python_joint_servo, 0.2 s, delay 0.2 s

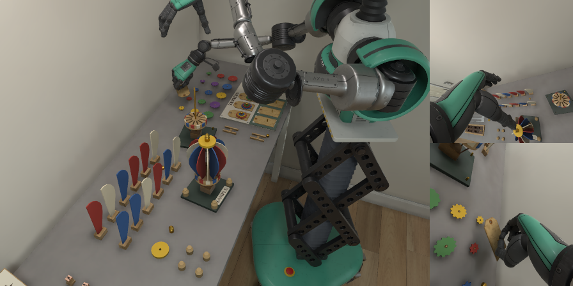R joints 30 42 -23 58 73 -46 -71, 577 -426 74, 25 -23 -94, 69 72 0, 0, tips 18 37 106, 19 52 108, 6 44 68, -10 42 60, -21 40 55. L joints 98 14 -61 87 59 -107 61, 499 -16 542, 0 0 -100, -100 0 0, 96, tips 15 12 123, 21 -106 124, 4 -106 125, -13 -107 122, -28 -104 102. Torso joints 373. Base. Camera 411 922 975, 1 -74 -68, -100 -1 0
right.servo_j([0.532, 0.732, -0.399, 1.011, 1.278, -0.805, -1.246])
right.gripper.move(0.000)
right.move_thumb(0.018, 0.037, 0.106)
right.move_index(0.019, 0.052, 0.108)
right.move_middle(0.006, 0.044, 0.068)
right.move_ring(-0.010, 0.042, 0.060)
right.move_little(-0.021, 0.040, 0.055)
left.servo_j([1.718, 0.243, -1.068, 1.521, 1.025, -1.865, 1.066])
left.gripper.move(0.096)
left.move_thumb(0.015, 0.012, 0.123)
left.move_index(0.021, -0.106, 0.124)
left.move_middle(0.004, -0.106, 0.125)
left.move_ring(-0.013, -0.107, 0.122)
left.move_little(-0.028, -0.104, 0.102)
torso.move(0.373)
base.move(0.000, 0.000, 0.000)

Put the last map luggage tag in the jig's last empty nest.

right.servo_j([0.533, 0.731, -0.402, 1.014, 1.271, -0.805, -1.238])
right.move_thumb(0.018, 0.040, 0.105)
right.move_index(0.019, 0.049, 0.107)
left.servo_j([1.715, 0.250, -1.066, 1.524, 1.026, -1.863, 1.063])
base.move(-0.028, -0.062, -0.078)
